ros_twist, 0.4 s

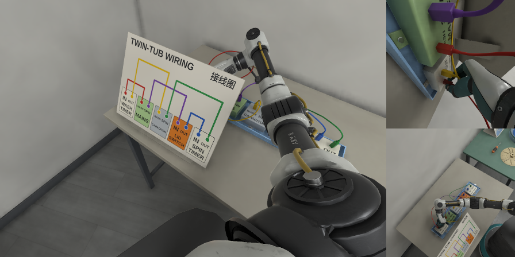R 563 -465 62, 77 23 -59, -35 93 -9, 0, tips 14 39 123, 15 60 126, 6 45 63, -10 43 56, -22 42 51. Base. Camera 80 -46 557, 49 -36 -80, -56 -83 3

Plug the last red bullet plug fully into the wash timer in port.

twist: {linear: {x: -0.001, y: 0.001, z: 0.010}, angular: {x: 0.01, y: -0.01, z: 0.01}}
gripper: {position: 0.000}
thumb: {thumb_x: 0.000, thumb_y: 0.000, thumb_z: 0.000}
index: {index_x: 0.000, index_y: 0.000, index_z: 0.000}
middle: {middle_x: 0.000, middle_y: 0.000, middle_z: 0.000}
ring: {ring_x: 0.000, ring_y: 0.000, ring_z: 0.000}
little: {little_x: 0.000, little_y: 0.000, little_z: 0.000}
cmd_vel: {linear: {x: 0.000, y: 0.000}, angular: {z: 0.000}}
